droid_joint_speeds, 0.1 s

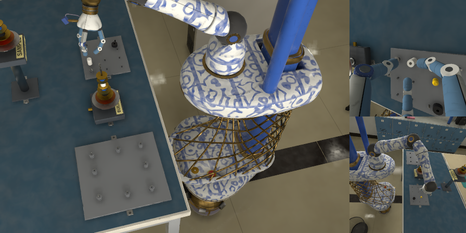R joints 7 58 -48 86 69 76 42, 541 -219 873, 22 39 -89, -43 -78 -45, 39, tips 0 -28 147, 24 13 146, -24 14 147. Torso joints 532. Base. Camera 519 946 2028, -16 -55 -82, -97 24 3

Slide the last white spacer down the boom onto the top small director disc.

[-0.52, 0.01, -0.31, 0.05, -0.37, -0.35, 0.45, 0.72, 0.000, 0.000, 0.000, 0.000, 0.000, 0.000, 0.000, 0.000, 0.000, 0.000, 0.000, 0.000, 0.00]
